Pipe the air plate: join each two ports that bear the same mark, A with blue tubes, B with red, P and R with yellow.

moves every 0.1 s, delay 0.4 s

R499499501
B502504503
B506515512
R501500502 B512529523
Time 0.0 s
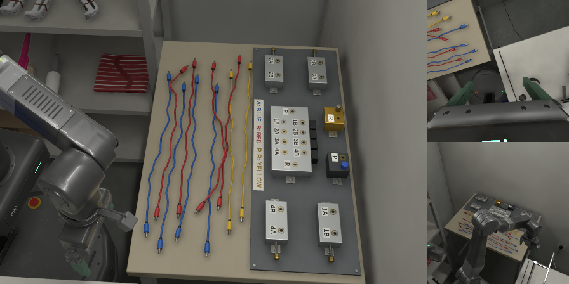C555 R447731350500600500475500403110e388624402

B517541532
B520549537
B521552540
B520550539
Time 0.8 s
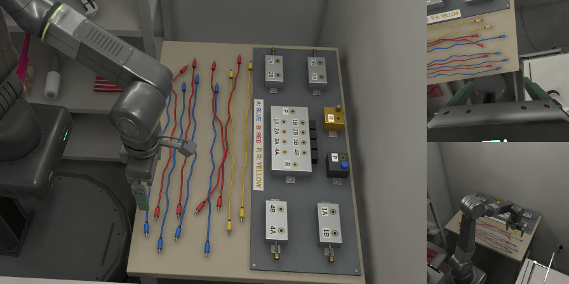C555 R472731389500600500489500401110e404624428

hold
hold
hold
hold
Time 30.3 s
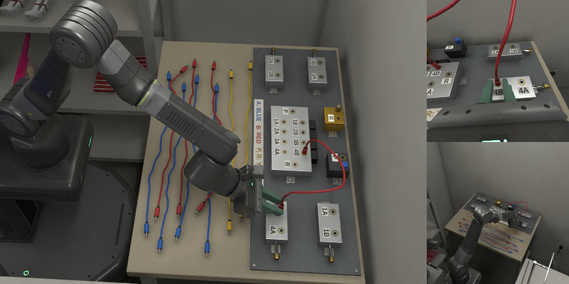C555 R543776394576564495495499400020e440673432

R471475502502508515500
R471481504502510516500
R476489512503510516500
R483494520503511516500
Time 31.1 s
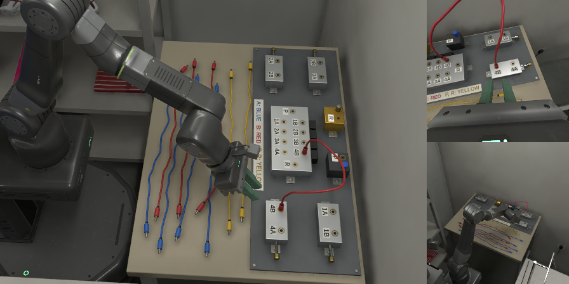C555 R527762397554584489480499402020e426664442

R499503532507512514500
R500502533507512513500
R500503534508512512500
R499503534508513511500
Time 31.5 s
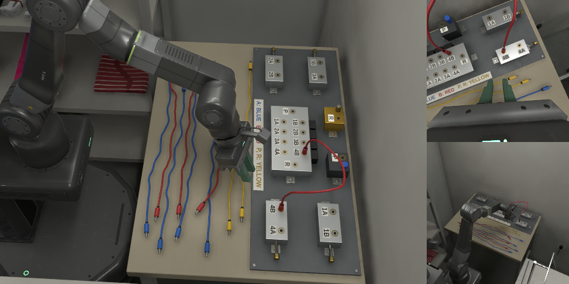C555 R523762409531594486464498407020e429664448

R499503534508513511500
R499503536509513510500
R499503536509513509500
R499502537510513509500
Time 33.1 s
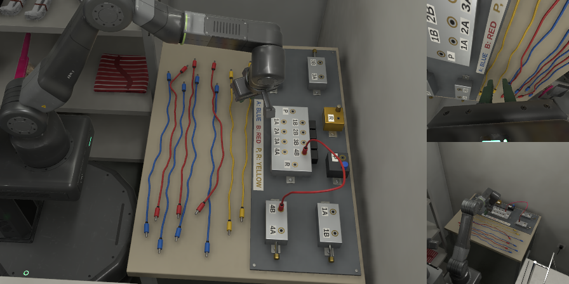C555 R523768475485590540406500465020e448676461

R505510540509516500500
R509516534507514500500
R510517520504509499500
R509514507
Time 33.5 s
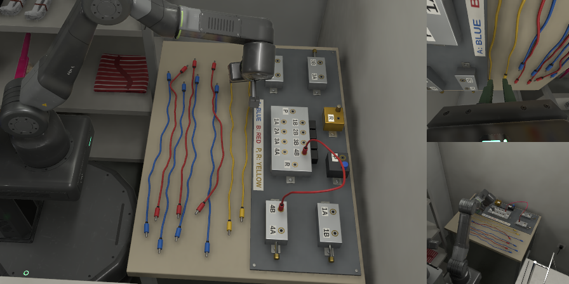C555 R523770494494583555401500489020e446674465

R506507500
hold
hold
hold
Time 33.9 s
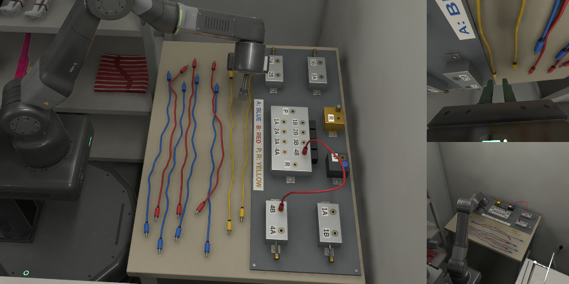C555 R527776509505577563400500509020e447676469

R499499499
hold
hold
hold
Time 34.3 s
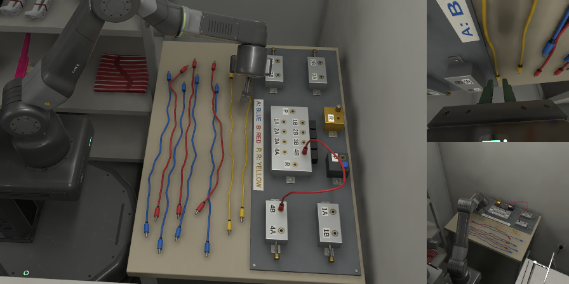C555 R528778509506577564400500509020e449678469

hold
R499499499
R499499498
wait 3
R499504510500497500500
R499510520501495500500
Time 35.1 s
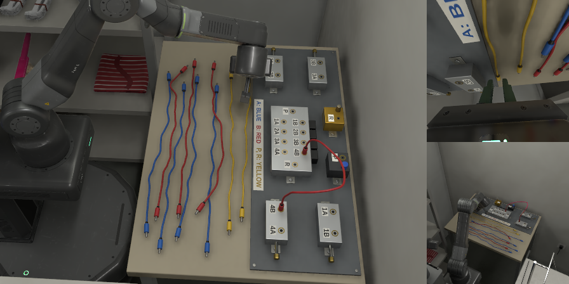C555 R528778509506577564400500509020e449677469

R499513522
R498512517500499500500
R493507509
R489504503
R492504500
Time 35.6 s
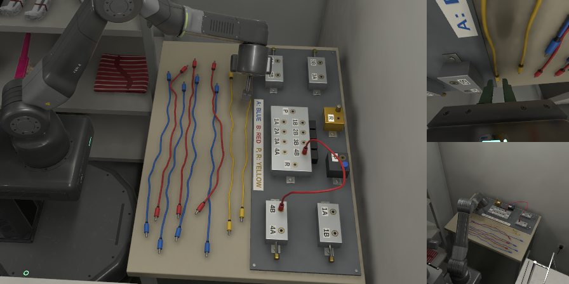C555 R528781513504576564400500505020e451679471

R496506500
hold
hold
R499500500500500500480
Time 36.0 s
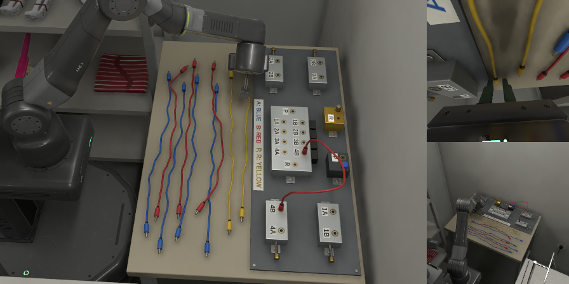C555 R526785518503577564400500505020e451680474

hold
hold
hold
hold
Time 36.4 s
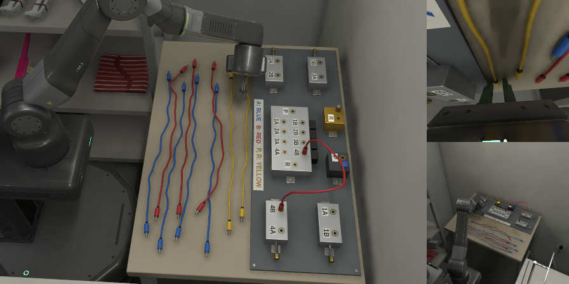C555 R525786518503576564400500505020e451681474

hold
hold
hold
R499493500499499500500
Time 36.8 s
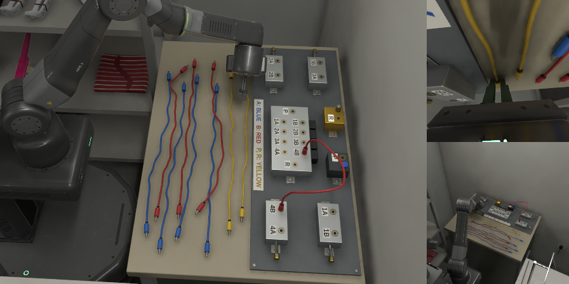C555 R525786518503576564400500505010e451681474

R499485500498497500500
R499477499494493500500
R500475497490489500500
R500476495488487499500
R501478493488487499500
R501480490488487498500
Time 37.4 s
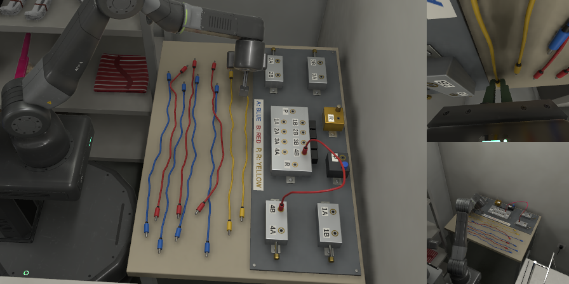C555 R525782518501578562400500501010e450680474

R501483487488486497500
R501485484488486497500
R502488482488487496500
R502491480488487495500
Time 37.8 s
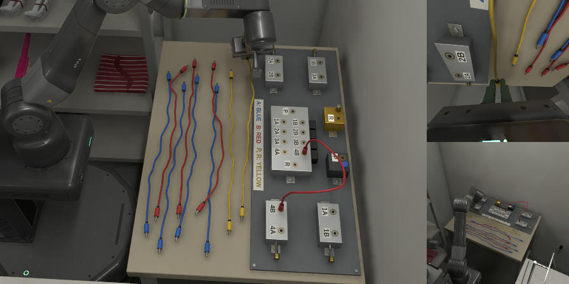C555 R526772515491588546402500482010e448678477

R502492480488486495500
R502493480488486494500
R502494479489487494500
R502495478490487493500
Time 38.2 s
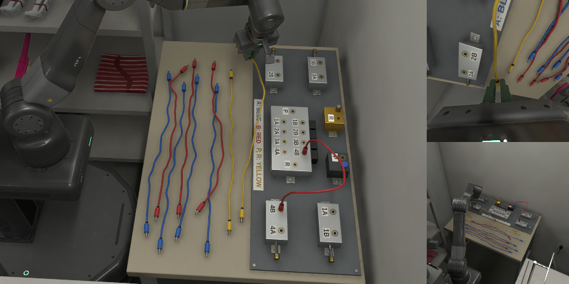C555 R527766508489596527408500462010e447678479

R503495478490486492500
R502495479490486492500
R502495479490487492500
R502495479491487491500
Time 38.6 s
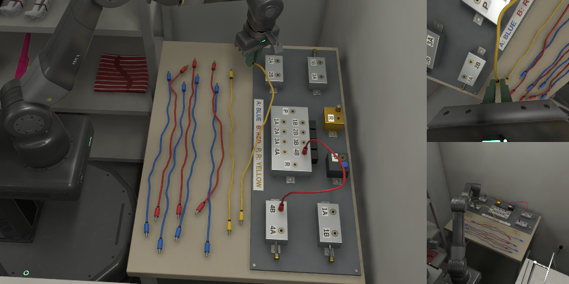C555 R528763499494599509418500443010e445677480

R503494478492486490500
R505495478492486490500
R507495478492487489500
R509495478493487489500
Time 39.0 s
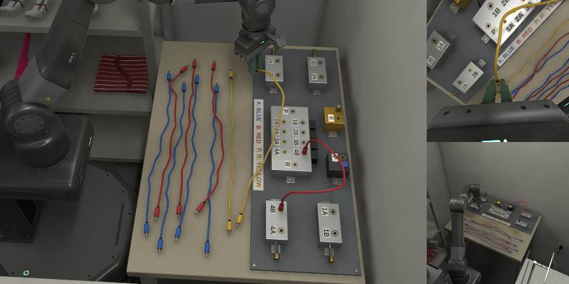C555 R530762490506600494431499427010e441673479

R512495478494487489500
R518496478494488488500
R524497480494488487500
R534499482495489486500
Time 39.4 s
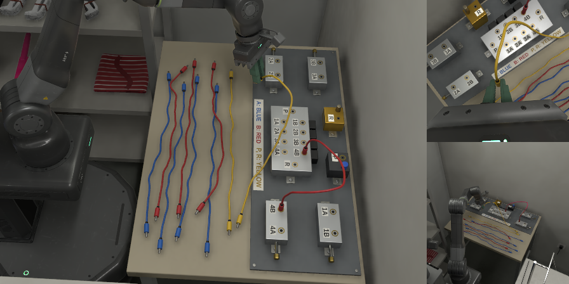C555 R533760481524596485448500414010e435669476

R544500484496491486500
R550500486496493486500
R553501489496494487500
R554501489496495487500
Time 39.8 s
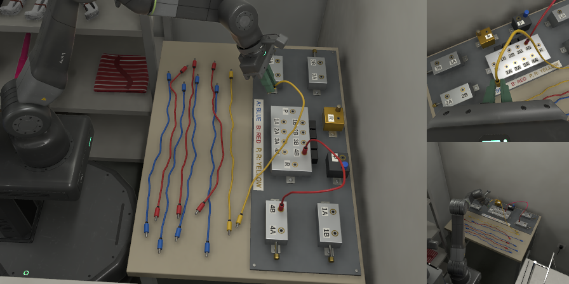C555 R542759472544588483465500406010e433667473

R553502490497495486500
R546510491498496488500
R537518493499496490500
R524519495499498493500
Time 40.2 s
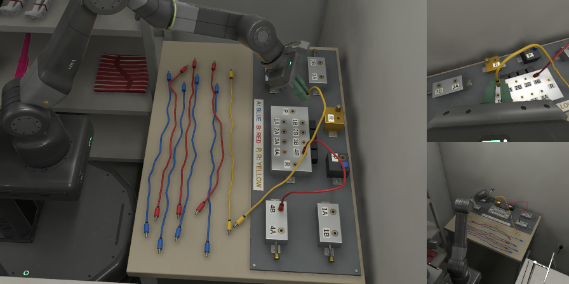C555 R565759466562577484476499403010e444674471

R512515497
R504507499
hold
hold
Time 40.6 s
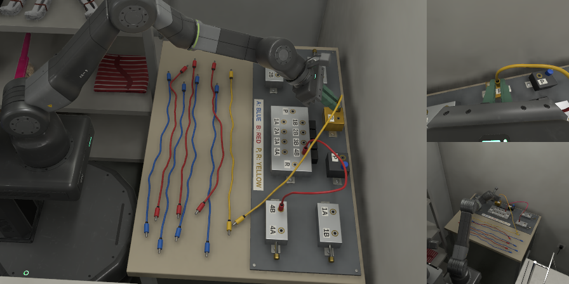C555 R584765462574565486482500402010e457685470

hold
hold
hold
R499503500502500500500
